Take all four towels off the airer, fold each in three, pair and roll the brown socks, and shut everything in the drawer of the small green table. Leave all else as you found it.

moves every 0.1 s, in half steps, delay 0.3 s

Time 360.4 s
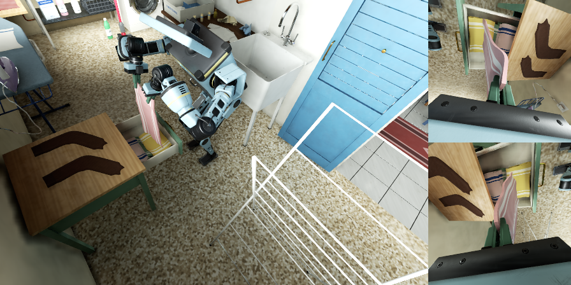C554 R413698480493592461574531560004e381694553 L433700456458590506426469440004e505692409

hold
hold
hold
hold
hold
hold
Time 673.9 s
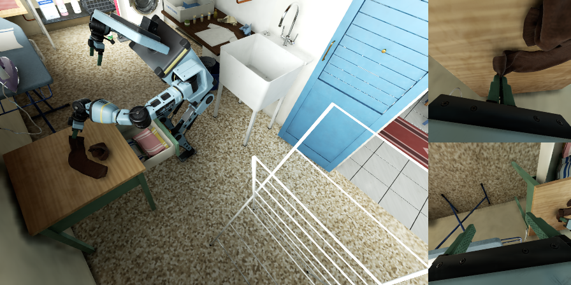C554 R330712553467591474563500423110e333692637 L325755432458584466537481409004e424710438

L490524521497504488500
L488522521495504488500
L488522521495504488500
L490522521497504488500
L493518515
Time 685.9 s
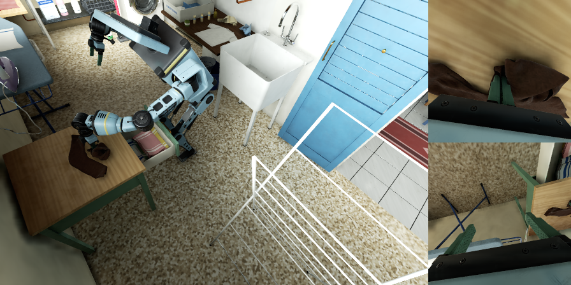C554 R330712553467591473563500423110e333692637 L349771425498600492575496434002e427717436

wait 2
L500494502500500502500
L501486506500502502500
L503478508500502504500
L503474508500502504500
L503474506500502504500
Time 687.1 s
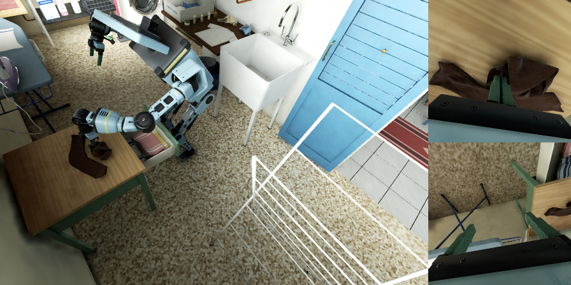C554 R330712553467591473563500423110e333692637 L350764427494599492574500433002e430716433

L507458511494504505500
L507456511496504504500
L507458511496504504500
L507458511494502505500e509480489
L507458511494502505500
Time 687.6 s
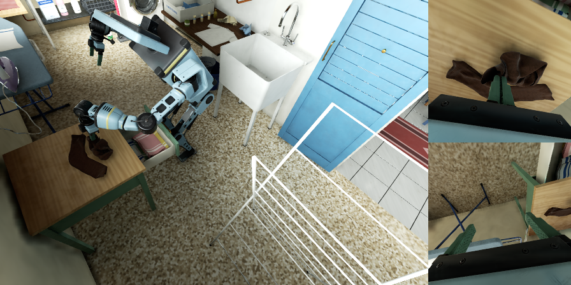C554 R330712553467591473563500423110e333692637 L352753430488599488572500430002e434713429

L507458511494504505500
L507460511495504507500
L507456509495502507500
L506456503494502505500
L506456497495504507500
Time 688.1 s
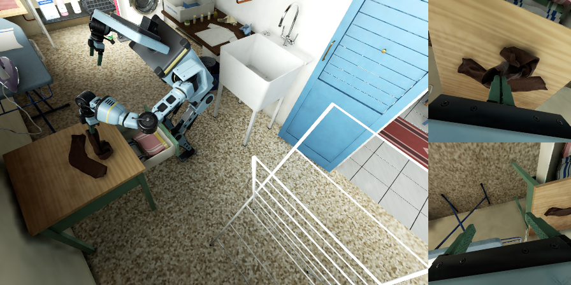C554 R330712553467591474563500423110e333692637 L354741433483597483570500428002e436709427

L507454493495504507500
L507454491495502507500
L505454491495502507500
L505454491493504507500e509474491
L505454491493504507500e511472491
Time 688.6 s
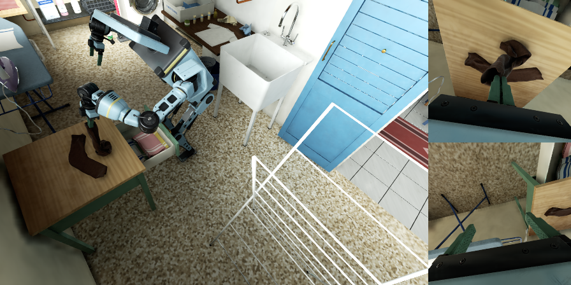C554 R330712553467591474563500423110e333692637 L356729434476595479568500426002e438704424

L507454491495502507500
L507454493495502507500
L505456493495502507500e509470493
L505454491493502507500e515460490
L507454491493502507500e513464493
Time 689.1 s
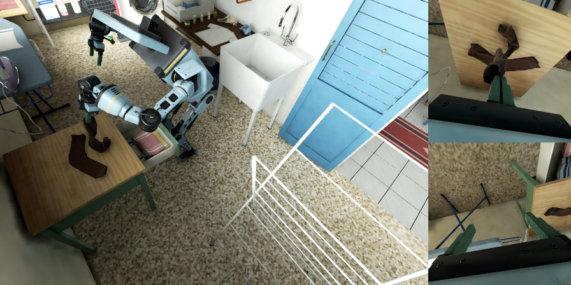C554 R330712553467591473563500423110e333692637 L357717431470592474566500425002e441698422

L505452493495504507500e512474495
L505454491495504507500e508478497
L505454487495502507500e508480497
L504454483495500507500e510476497
L504454481495500507500e510480497
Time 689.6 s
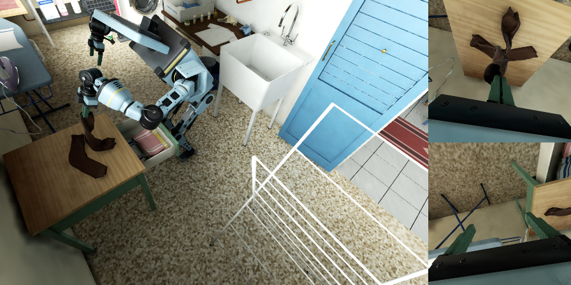C554 R330712553467591473563500423110e333692637 L359704429464588470564500423002e444690420

L504454481495500507500e506478499
L504454481495500507500
L502454482495500507500
L504456481495500507500
L504454481495500507500
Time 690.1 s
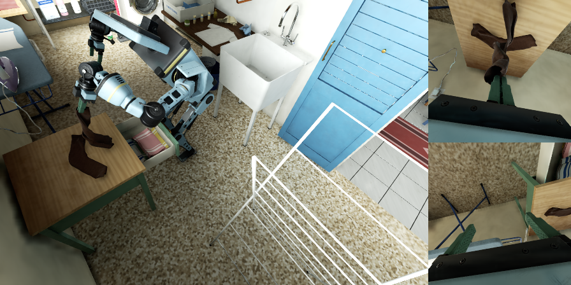C554 R330712553467591474563500423110e333692637 L360692425458584466563500423002e446684420

L504454481495500507500
L504454481495500507500
L504454481495500507500
L504452481495500507500
L504454483495500507500
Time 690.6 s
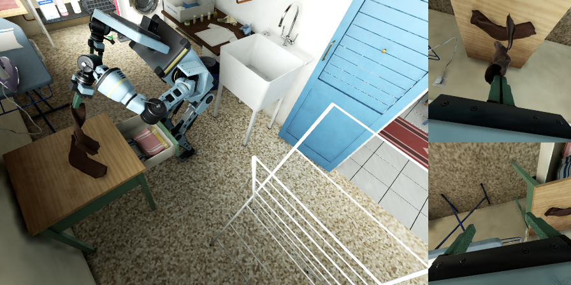C554 R330712553467591474563500423110e333692637 L361679420453580462563500423002e448679420

L502458484494500505500
L501474490
L500490496
L500498500500500502500
hold
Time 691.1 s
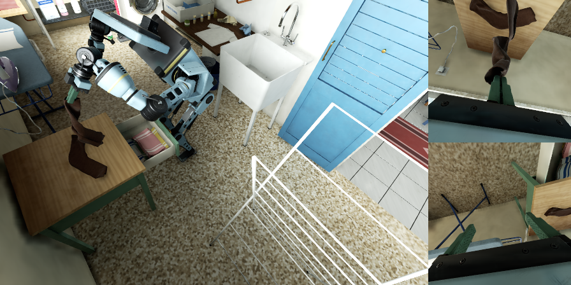C554 R330712553467591474563500423110e333692637 L362667415449575458563500423002e449674420

hold
hold
hold
hold
hold
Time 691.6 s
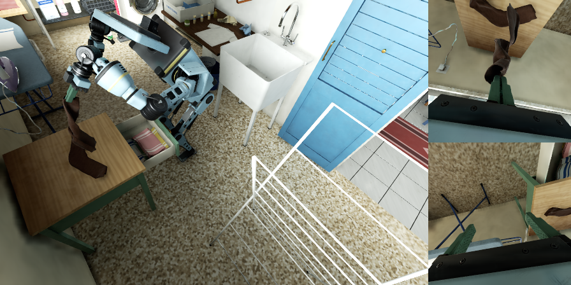C554 R330712553467591474563500423110e333692637 L362666415448574458563500423002e449673420

hold
hold
hold
hold
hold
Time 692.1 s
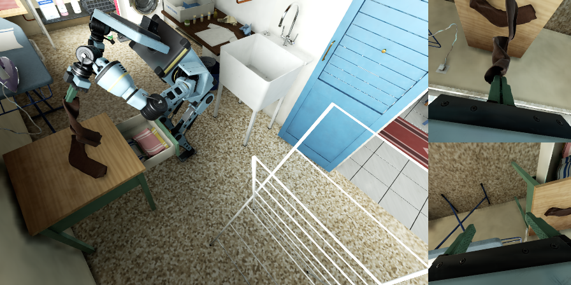C554 R330712553467591474563500423110e333692637 L362666415448574458563500423002e449673420

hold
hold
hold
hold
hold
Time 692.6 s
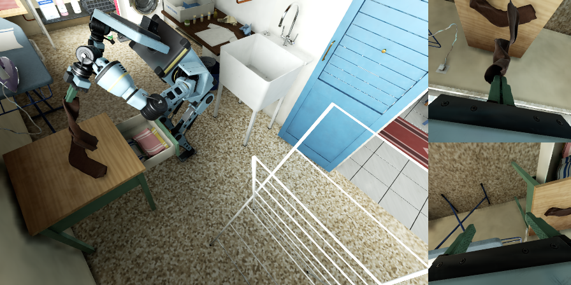C554 R330712553467591474563500423110e333692637 L362666415448574458563500423002e449673420

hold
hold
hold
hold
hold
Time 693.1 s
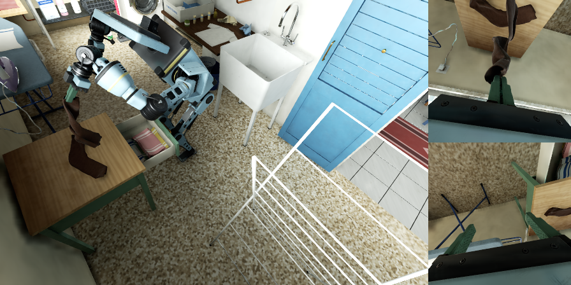C554 R330712553467591474563500423110e333692637 L362666415448574458563500423002e449673420

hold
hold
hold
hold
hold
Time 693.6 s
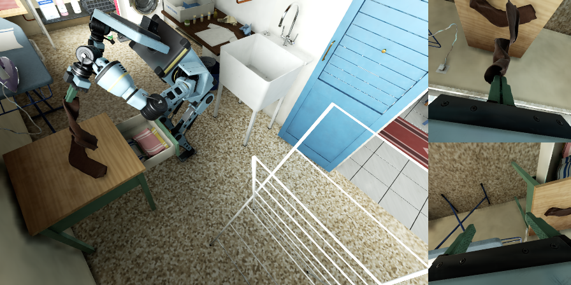C554 R330712553467591474563500423110e333692637 L362666415448574458563500423002e449673420

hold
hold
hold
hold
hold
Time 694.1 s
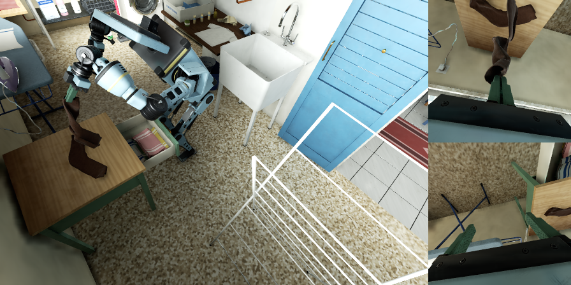C554 R330712553467591474563500423110e333692637 L362666415448574458563500423002e449673420

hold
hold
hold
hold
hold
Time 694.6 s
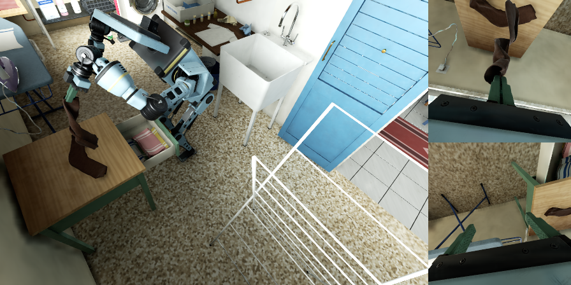C554 R330712553467591474563500423110e333692637 L362666415448574458563500423002e449673420

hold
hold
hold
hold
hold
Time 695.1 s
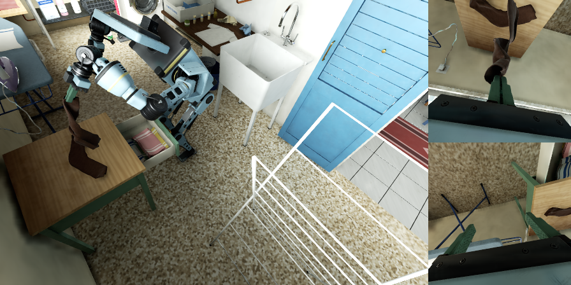C554 R330712553467591474563500423110e333692637 L362666415448574458563500423002e449673420

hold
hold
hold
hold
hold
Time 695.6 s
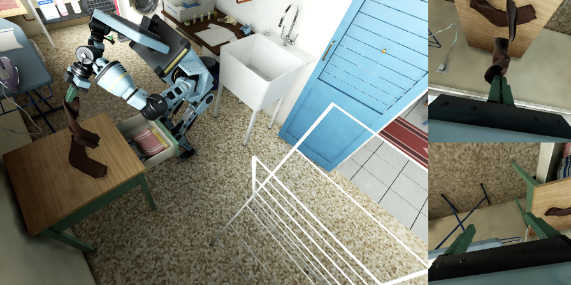C554 R330712553467591474563500423110e333692637 L362666415448574458563500423002e449673420

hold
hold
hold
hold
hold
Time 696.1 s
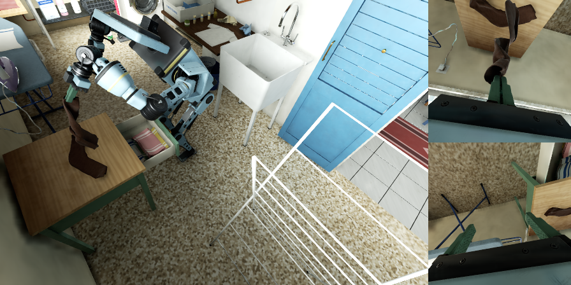C554 R330712553467591474563500423110e333692637 L362666415448574458563500423002e449673420

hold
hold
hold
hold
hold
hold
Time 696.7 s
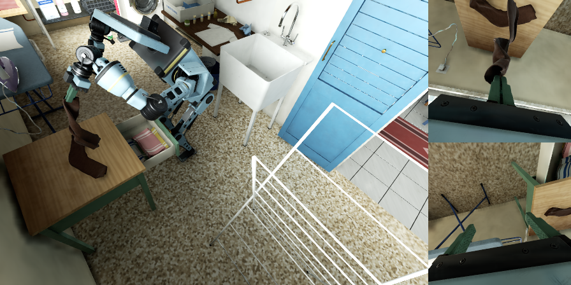C554 R330712553467591474563500423110e333692637 L362666415448574458563500423002e449673420

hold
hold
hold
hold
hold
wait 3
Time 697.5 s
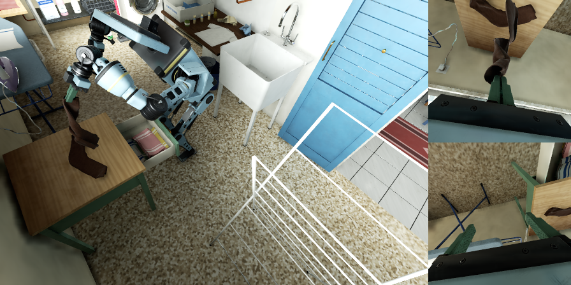C554 R330712553467591474563500423110e333692637 L362666415448574458563500423002e449673420

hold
L501500492509488505500
L503502486515478512500
L502502484518474514500e506502497
L502502484518472514500
L502500484518472514500
L502500484518472516500
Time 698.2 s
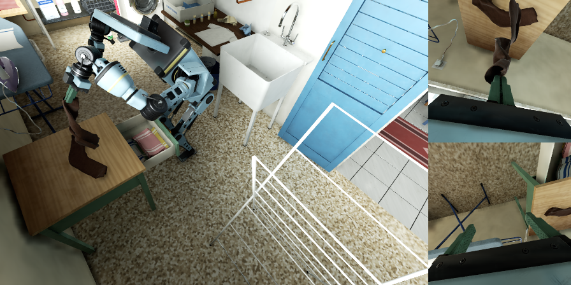C554 R330712553467591474563500423110e333692637 L363666414448575458569507428002e449674420

L502502482518472516500
L502502482518474514500
L502502484518474514500
L502500484520472514500
L502500484520472514500
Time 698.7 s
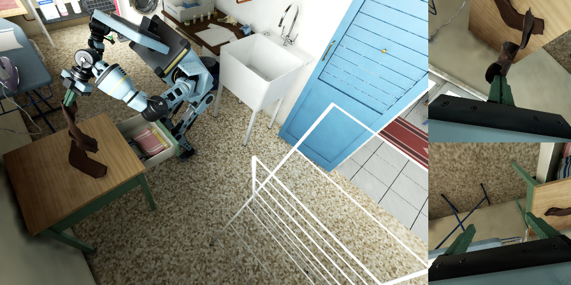C554 R330712553467591473563500423110e333692637 L363666409449575457583529451002e449675420

L502500484518472514500
L502502484518472514500
L502502484518474516500
L502502484518474516500
L502502484518472514500e502500500
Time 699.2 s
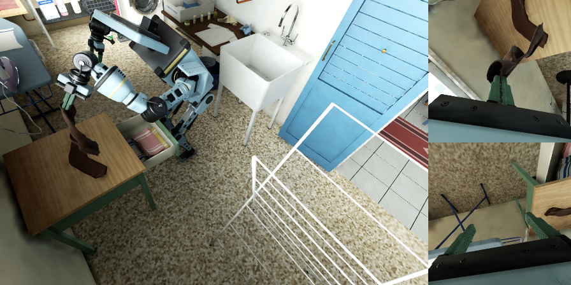C554 R330712553467591474563500423110e333692637 L364666404450575457586546480002e448677420

Re500500502 L502500484518472514500
L502500484518474514500
L504498483518474516500
L502506482518472514500
L502500482518472514500
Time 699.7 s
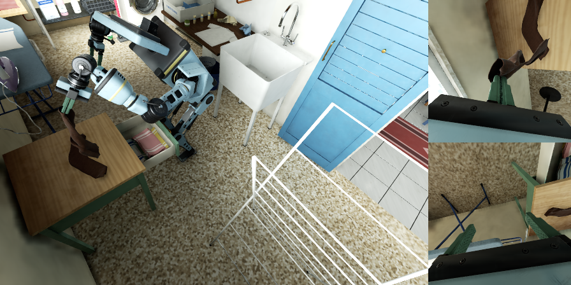C554 R330712553467591474563500423110e333693636 L364667400450576458580559511002e449678419

L503500486518472514500
L503502486518474514500
L502502484518474514500
L502502482518472514500
L502500484518472514500
